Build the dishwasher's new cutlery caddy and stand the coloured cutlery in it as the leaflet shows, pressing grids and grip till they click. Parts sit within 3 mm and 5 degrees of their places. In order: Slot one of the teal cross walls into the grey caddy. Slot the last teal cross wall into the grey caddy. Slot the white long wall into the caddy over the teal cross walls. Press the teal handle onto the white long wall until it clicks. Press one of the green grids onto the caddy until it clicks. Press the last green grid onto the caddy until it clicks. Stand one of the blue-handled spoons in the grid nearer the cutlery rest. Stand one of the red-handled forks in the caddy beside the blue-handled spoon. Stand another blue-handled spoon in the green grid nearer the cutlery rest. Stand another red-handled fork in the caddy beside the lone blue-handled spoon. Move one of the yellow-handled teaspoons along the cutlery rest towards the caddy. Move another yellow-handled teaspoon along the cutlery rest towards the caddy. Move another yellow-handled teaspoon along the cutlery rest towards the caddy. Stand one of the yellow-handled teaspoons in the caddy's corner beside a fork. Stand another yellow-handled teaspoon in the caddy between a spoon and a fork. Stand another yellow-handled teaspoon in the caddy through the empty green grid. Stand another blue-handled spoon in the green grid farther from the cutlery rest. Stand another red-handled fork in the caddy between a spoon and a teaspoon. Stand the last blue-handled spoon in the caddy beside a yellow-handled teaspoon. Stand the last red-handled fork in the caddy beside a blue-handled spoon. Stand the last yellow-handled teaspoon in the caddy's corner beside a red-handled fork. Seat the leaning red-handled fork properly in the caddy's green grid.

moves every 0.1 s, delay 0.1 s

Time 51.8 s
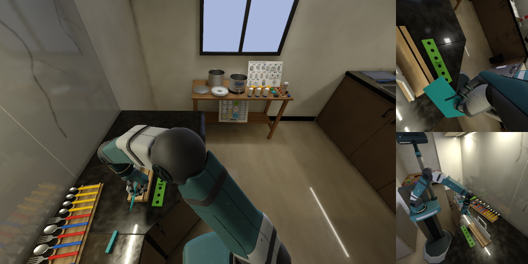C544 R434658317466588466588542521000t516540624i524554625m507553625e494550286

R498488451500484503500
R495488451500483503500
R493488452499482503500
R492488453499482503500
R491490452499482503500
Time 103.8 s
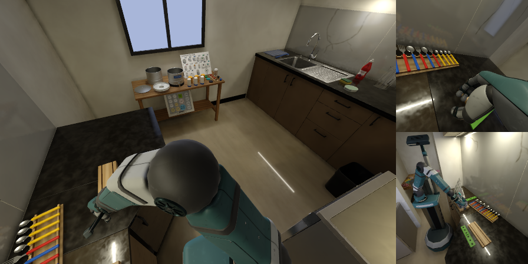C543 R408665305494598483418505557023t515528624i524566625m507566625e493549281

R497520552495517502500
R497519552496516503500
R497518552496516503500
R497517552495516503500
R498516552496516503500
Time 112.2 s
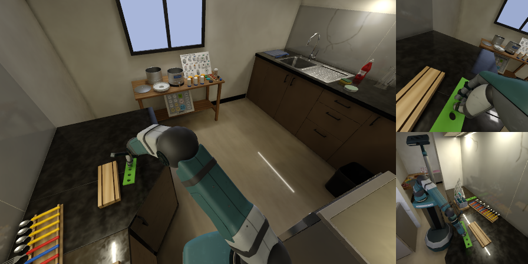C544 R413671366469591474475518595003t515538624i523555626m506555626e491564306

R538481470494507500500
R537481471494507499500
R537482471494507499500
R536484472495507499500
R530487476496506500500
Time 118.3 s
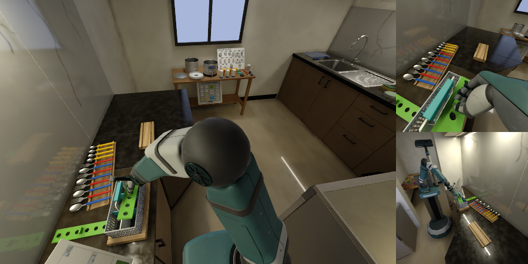C543 R427659326459584465483530594003t514537624i524554625m507556625e506543284

hold
R500501501
Rt501517494i498492497
R500500500
hold
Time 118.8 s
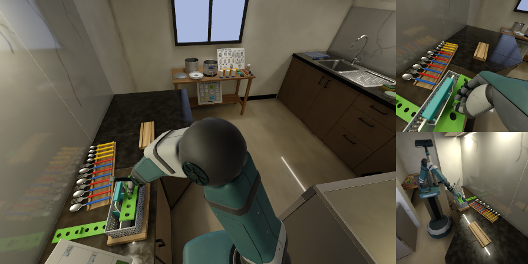C543 R426660326459584465483531594003t514537624i524554625m507555625e506543285

hold
R500498500
R501495500
R502493500499501499500
R503492499498501498500
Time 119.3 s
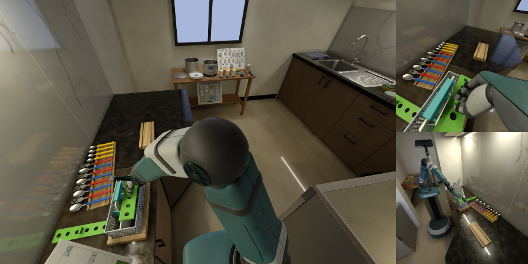C543 R427658326459584464484532593003t514537624i524554625m507555625e507542284

R503491499498501498500
R503492499498501498500
R502495500
R501498500
Rt502518494
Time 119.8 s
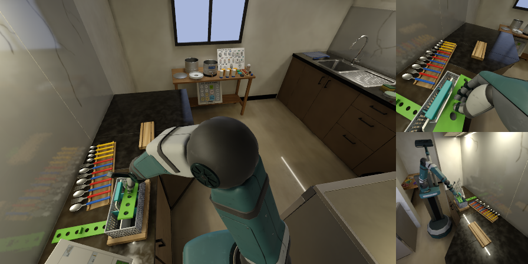C543 R428655325461584463486534593003t514537624i524554625m507555625e509541283

hold
hold
R498502500499501500500
R495505500498502500500
R496506500
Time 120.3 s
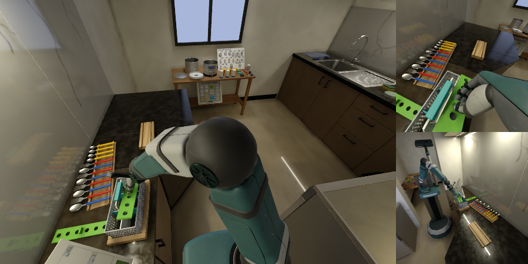C543 R427657325460584463488535593003t515537624i524554625m507555625e507542284

R499506500
R500506500
R501505500
R501503501
R501501501500501500500
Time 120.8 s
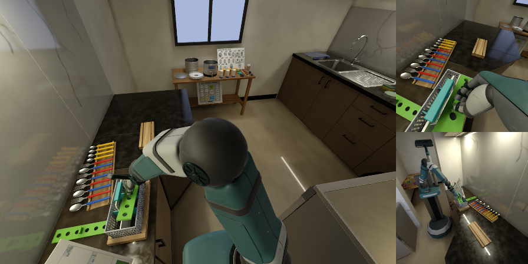C543 R427660325460584463488536593003t515537624i524554625m507555625e506543285

R501500501499501500500
R501500501499501500500
R500502501499501500500
R499504500499501500500
R499503500
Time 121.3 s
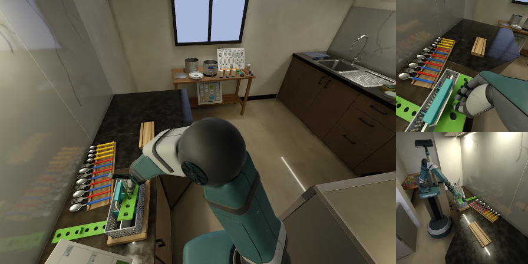C543 R427661326459583462490537592003t514537624i524554625m507556625e505544285

Rt503518493i498492496
hold
hold
hold
R500501502500501500500
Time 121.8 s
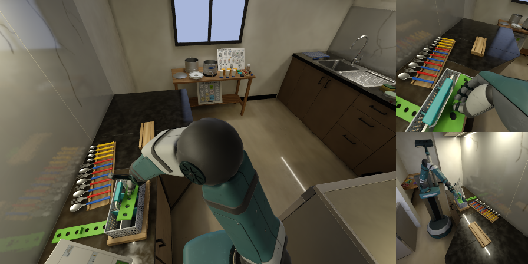C543 R427661326459583462490537592003t515537624i524554625m508556625e505544285

R499503503
R499504503
R500504501
R500506501499500499500
R499508501498500498500
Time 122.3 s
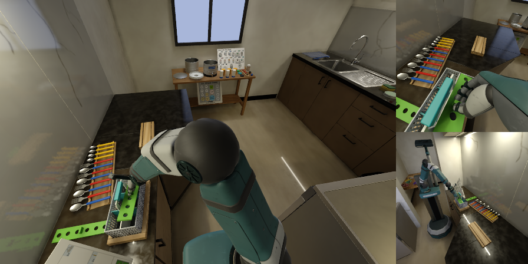C543 R426663326460583462491538592003t514536624i523553624m507555625e503545287

R498508500498500498500
R498509500498500498500t504520493i499495498
R499508500498500498500
R499505501
R499505501499500499500
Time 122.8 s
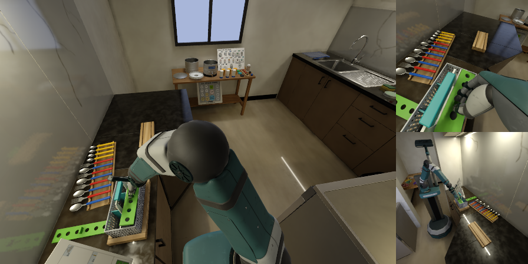C543 R426667325463584460492540591003t514535625i523552624m507554624e500547288

R499506501499500498500
R498507501499500498500
R498506501499500499500t506522492i499498499m498491496
hold
hold
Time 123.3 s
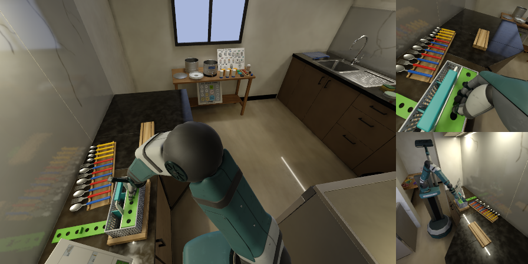C543 R425670325465584458492542591004t514532625i522550623m507554624e498549290

hold
hold
Rm499493497
Ri501500500
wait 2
R500504500t507535484i499495498m499488494
R500505500t508542478i498492497m499485492
R500506501t508543478
R500507501t508542478
